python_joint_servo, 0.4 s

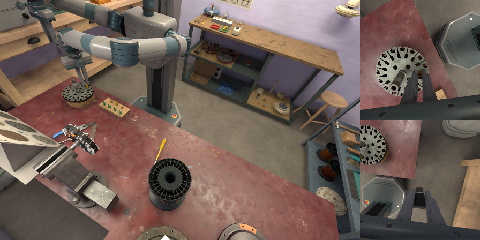R joints 115 74 -84 124 -67 110 -126, 416 -409 229, 0 -1 -100, 0 -100 1, 25. L joints 105 -2 -97 96 -76 81 -12, 482 -146 96, 0 1 -100, -95 32 0, 11. Torso joints 543. Base. Camera 961 637 747, -62 -22 -75, -46 88 13
right.servo_j([2.000, 1.288, -1.472, 2.161, -1.175, 1.923, -2.197])
right.gripper.move(0.025)
left.servo_j([1.828, -0.040, -1.699, 1.679, -1.331, 1.413, -0.209])
left.gripper.move(0.011)
torso.move(0.543)
base.move(0.000, 0.000, 0.000)

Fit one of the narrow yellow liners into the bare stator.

right.gripper.move(0.016)
left.servo_j([1.816, -0.040, -1.709, 1.686, -1.345, 1.403, -0.202])
left.gripper.move(0.008)
